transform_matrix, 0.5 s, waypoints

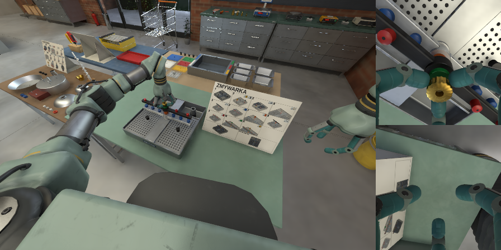R 411 -383 286, 0 0 -100, -87 50 0, 48, tips 0 -32 147, 28 16 147, -28 16 147. L 605 250 165, 0 0 -100, -85 52 0, 25, tips 0 22 132, 17 -10 131, -17 -10 132. Base. Camera 101 14 654, 62 13 -78, 20 -98 0
right matrix: -0.498 -0.867 0.000 0.411 -0.867 0.498 0.004 -0.383 -0.003 0.002 -1.000 0.286; gripper: 0.048; thumb: 0.000 -0.032 0.147; index: 0.028 0.016 0.147; middle: -0.028 0.016 0.147
left matrix: -0.523 -0.852 -0.002 0.605 -0.852 0.523 0.002 0.250 0.000 0.003 -1.000 0.165; gripper: 0.025; thumb: 0.000 0.022 0.132; index: 0.017 -0.010 0.131; middle: -0.017 -0.010 0.132
base: 0.000 0.000 0.000

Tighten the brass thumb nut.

right matrix: -0.497 -0.868 -0.001 0.411 -0.868 0.497 0.004 -0.383 -0.003 0.003 -1.000 0.286; middle: -0.029 0.016 0.147
left matrix: -0.980 0.200 0.002 0.604 0.200 0.980 -0.001 0.250 -0.002 0.000 -1.000 0.165; gripper: 0.006; thumb: 0.000 0.012 0.126; index: 0.004 -0.003 0.123; middle: -0.004 -0.002 0.122
